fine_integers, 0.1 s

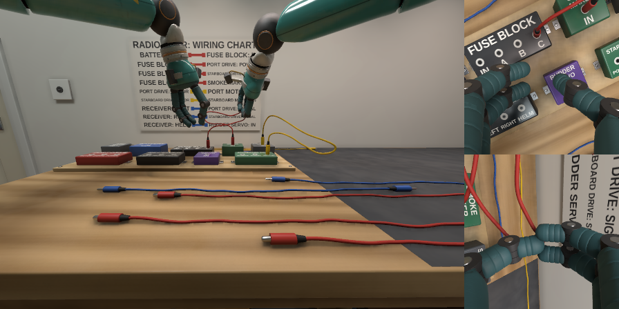R 748 -37 152, 72 19 -66, 67 3 74, 0, tips 0 -6 129, 12 3 130, -12 3 131. L 646 105 125, 26 -20 -95, -48 -88 5, 22, tips 0 20 145, 12 -19 146, -12 -19 146. Base. Head 0 13. Camera 191 0 125, 98 0 -22, 0 -100 0
74795,-3655,15211,16677,18801,9433,0,0,-641,12929,1152,303,13024,-1151,334,13059,64555,10530,12493,28891,-7208,4578,2228,0,2016,14548,1151,-1946,14648,-1152,-1898,14649,0,0,0,3,2190

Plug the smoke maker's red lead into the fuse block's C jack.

75502,-3613,15035,14713,19611,9255,0,0,-274,12649,1152,81,12886,-1151,45,12892,64560,10536,12453,28894,-7209,4570,2264,0,2019,14533,1151,-1934,14653,-1152,-1865,14670,4,-1,0,-2,2188
